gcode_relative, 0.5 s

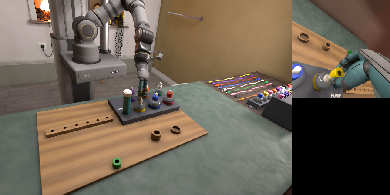R 478 73 862, 0 0 -100, 81 -58 0, 19, tips 13 24 104, 18 56 105, 3 56 105. Base. Camera 919 -292 1177, -64 57 -51, 60 79 13

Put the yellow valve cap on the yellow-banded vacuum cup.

G91 G1 X-0.9 Y0.5 Z-12.5 A0.0 B0.0 C0.0 S4.1
